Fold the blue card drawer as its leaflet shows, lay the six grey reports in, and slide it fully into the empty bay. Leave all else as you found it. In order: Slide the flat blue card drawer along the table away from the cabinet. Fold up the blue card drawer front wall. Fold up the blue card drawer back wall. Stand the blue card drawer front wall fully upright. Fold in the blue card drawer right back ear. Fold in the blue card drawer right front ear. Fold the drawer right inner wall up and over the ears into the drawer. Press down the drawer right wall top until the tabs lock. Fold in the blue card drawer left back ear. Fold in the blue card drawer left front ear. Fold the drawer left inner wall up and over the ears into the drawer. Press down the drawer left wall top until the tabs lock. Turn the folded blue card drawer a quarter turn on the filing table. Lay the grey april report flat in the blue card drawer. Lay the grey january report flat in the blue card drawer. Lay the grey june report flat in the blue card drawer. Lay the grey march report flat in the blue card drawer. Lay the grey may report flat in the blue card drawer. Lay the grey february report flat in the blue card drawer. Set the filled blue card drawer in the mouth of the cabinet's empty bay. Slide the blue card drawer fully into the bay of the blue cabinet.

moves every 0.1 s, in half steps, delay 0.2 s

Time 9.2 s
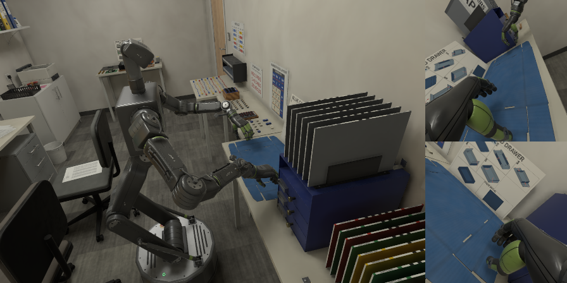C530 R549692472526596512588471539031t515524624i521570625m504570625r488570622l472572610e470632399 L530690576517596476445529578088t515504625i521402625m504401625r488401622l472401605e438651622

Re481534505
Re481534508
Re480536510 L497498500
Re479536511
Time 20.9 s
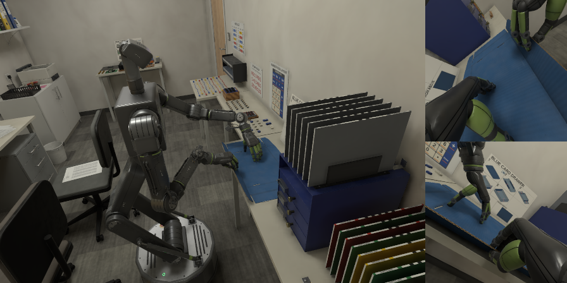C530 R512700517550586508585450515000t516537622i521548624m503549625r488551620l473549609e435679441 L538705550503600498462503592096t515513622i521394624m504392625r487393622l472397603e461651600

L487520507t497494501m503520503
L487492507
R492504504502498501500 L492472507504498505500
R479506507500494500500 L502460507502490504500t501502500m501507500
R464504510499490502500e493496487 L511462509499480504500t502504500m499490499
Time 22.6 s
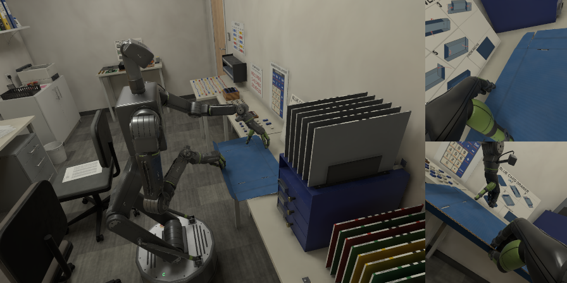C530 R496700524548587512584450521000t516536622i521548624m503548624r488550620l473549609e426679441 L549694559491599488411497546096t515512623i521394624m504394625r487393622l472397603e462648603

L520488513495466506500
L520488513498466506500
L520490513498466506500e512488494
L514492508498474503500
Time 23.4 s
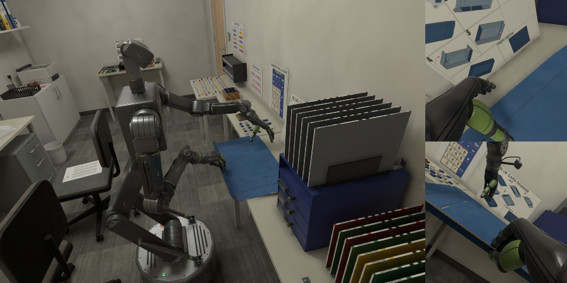C530 R496700524548587512584450521000t516536622i520548624m503548624r488550620l473549609e426679441 L557690564490597479401492507096t515512623i521394624m504394625r487393622l472397603e465645600

Lt507496501i500497499m500499500
Rt501529486i498481490r500499500 Lt536473501i501490495m500490499r500497499l500498499
Lt557443487i503476486m500479495r498486494l497494496
Lt551418467i505468477m501461483r497475487l493487490
Lt512412453i505472477m501465480r496471482l490485487
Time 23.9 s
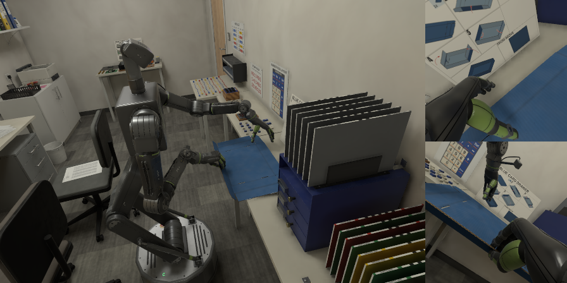C530 R496700524548587512584450521000t516536622i521548624m503548624r488549620l473549609e426679441 L557690564490597480401492507095t538499625i521389622m504388625r487391621l472396603e465645600

Lt483435462i503484485m501482488r497481487l491486487
Lt480468481i501495495m500491491r498487489
Lt489491496i500502501m500497496r499494494
Lt498500501i499518510m500508506r500502500
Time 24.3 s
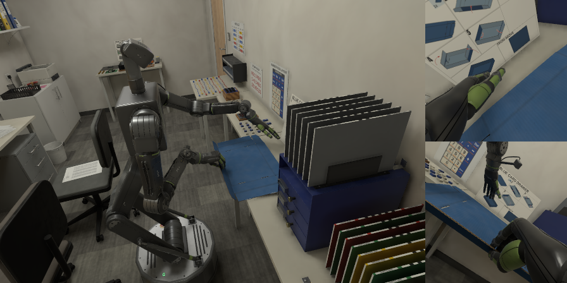C530 R496700524548587512584450521000t516536622i521548624m503548624r488549620l473549609e426679441 L557690564490597480401492507031t565402577i526361602m504351607r483361604l463382592e465645600

Lt502503502i497542512m500536516r502523513l501508505
Lt504505503i497551502m500555511r503547513l504528510
Lt504505503i498539493m500553499r503551502l506544504
Lt503503502r502537496l505538497
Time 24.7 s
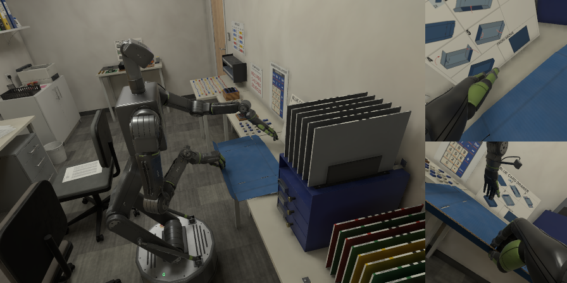C530 R496700524548587512584450521000t516536622i521548624m503548624r488549620l473549609e426679441 L557690564490597480401492507004t560400577i524391614m504372617r484371609l462385593e465645600

Lr501517495
Lm500504498r500509497
Ll501504497
R497504498501500496500 L515512494
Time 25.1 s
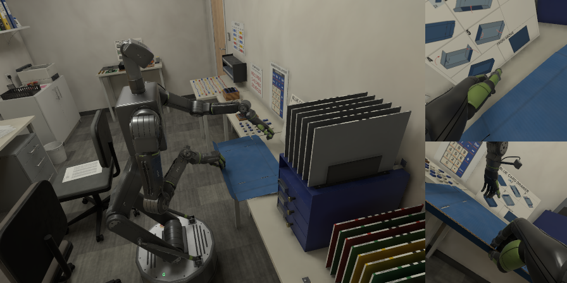C530 R496700524548587512584450521000t516536622i521548624m503548624r488549620l473549609e426679441 L557690564490597480401492507000t564404580i523419605m505414612r487418608l467429594e465645600

R494508498503502487500 L539536485500502500500l500502498
R492512497503500482500 L542550482
R492514497503500482500 L528550486
R494512498503500487500 L513550493
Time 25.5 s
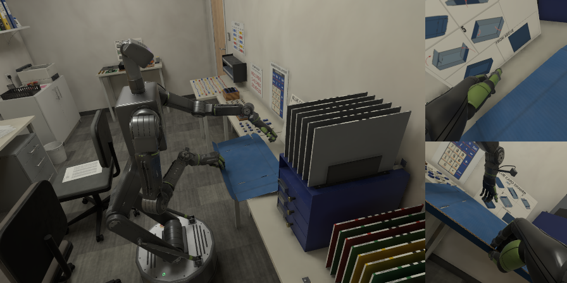C530 R495701524554583513581444520000t516536622i521548624m503548624r488549620l473549609e424679440 L562696562490597479401491508000t564404580i523419605m505416611r486422606l468432591e469644595

L507548498
R497500500 L502536501
L498514499
L497502500
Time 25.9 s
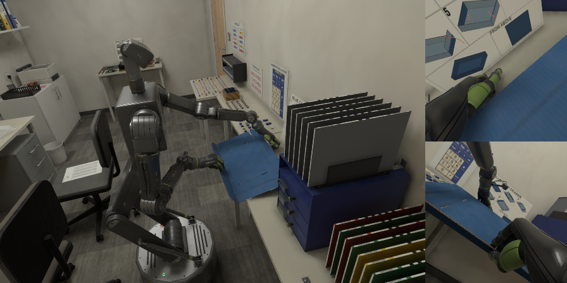C530 R495703523560578514576438519000t516536622i521548624m503548624r488549620l473549609e423679439 L565707561490597480401491508000t564404580i523419605m505416611r486422606l468432591e472644586

Rt500529486i498481489r500499500
hold
R502494501498500506500
R507486501497500518500
R506486502497500518500 Lm500499501
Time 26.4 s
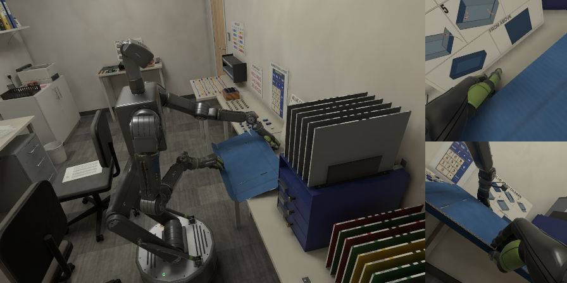C530 R495703523560579514576438519000t515536622i520548624m503548624r488548620l473549609e423679439 L565708561491597480401492508000t564404580i523419605m505416611r486422606l468432591e473644585

hold
hold
L493500499
R498500499 L474500495m500498501
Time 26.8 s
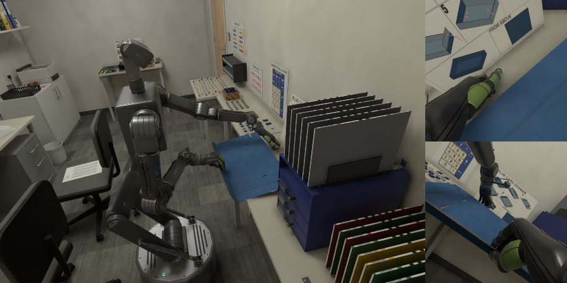C530 R495701524552584512582446520000t515536622i520548624m503548624r488548620l473549609e424679441 L565708561491597480401492508000t564404580i523419605m505417611r486422606l468432591e473644585

Rt500522492i499485493m502493496r500499500 L453502492
Rt500508498i500495498m501497499 L442502490
R498498499t500499500i500501500m499501500r500501500l500501500 L442502490
R498492499t500497500i500503500m499503500r500504500l500504500 L464502495m500500501
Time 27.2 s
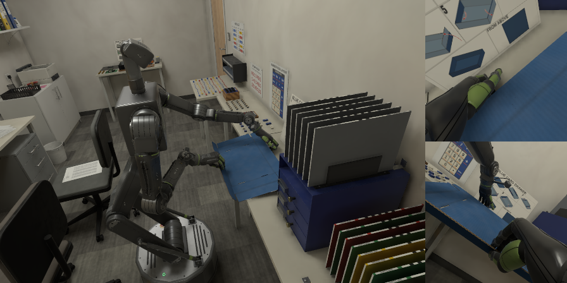C530 R495701524552584512582446520000t515536623i520548624m504548624r488548620l473549609e424679441 L561708560491598480401492508000t564404580i523419605m505415611r486422606l468432591e468648590

R497484500500498503500t500500499i500500499m500500499r500501500l500501500e508500499 L487502497m500501501
R492462497496496515500t500499500i500502500m500502500r500503500l500502500e516502502
R488442496492492527500t500492500i500512501m499513500r500508500l500511500e521504512 Li500501499
R492442497491484528500t500477501i500522502m499525501r500521501l500526500 L494502498
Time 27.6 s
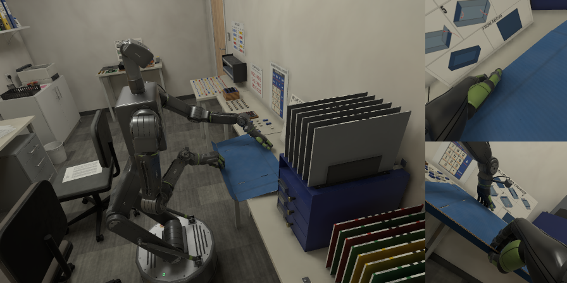C530 R495700524552585513582447521002t515533623i520550624m503550625r488550620l473552609e424679440 L553708559491598480401493508000t564404580i523419605m505415611r486422606l468432591e462653595

R502456497490478523500t500468500i500528501m500529501r500526502l499528501
R520476497491472515500t500476500i500522500l500518500
R533492500491468511500t500494500i500513500m501512500r500513500l501510499
R538500499493466509500t501505501r500509500l501507499
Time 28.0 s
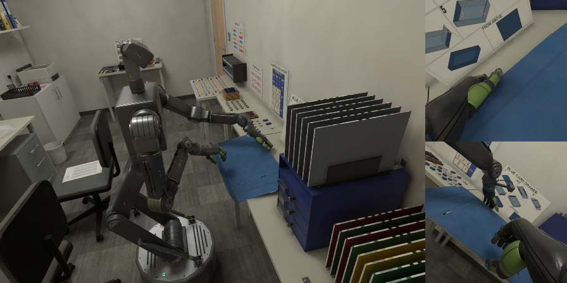C530 R493689523533594511588465533043t515513624i521570626m502572625r488569621l472574610e431679442 L553708559491598480401492508000t564404580i523420604m505416611r486422606l468432591e462653595

R541500499492464507500t500507501i500502500
R541498499492464507500m501501500 Lm500500501
R540500501494464508500t499502500
R540500501494464508500
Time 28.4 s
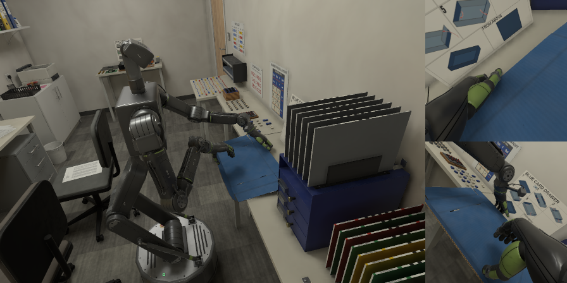C530 R501689523523597512578474557060t516508625i521583626m503584626r488583622l473586609e447675436 L553708559491598480401492508000t564404580i523420604m505416611r486422606l468432591e462653595

R540500501494466508500
R541500499492466507500
R540502501492464507500
R540500501493464509500
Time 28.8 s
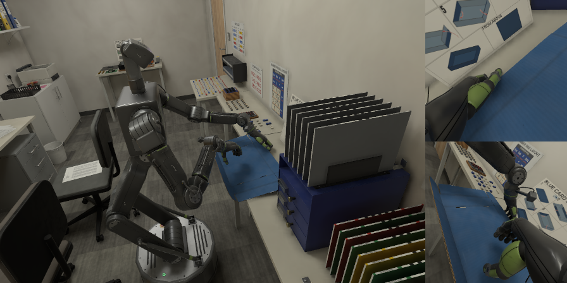C530 R511689523514598511561482577059t515510625i521583626m504584626r488584622l473587609e463667431 L553708559491598480401492508000t564404580i523420604m505416611r486422606l468432591e462653596

R540500501493466509500
R539504502492464507500
R535510504494464505500
R532520504493466502500
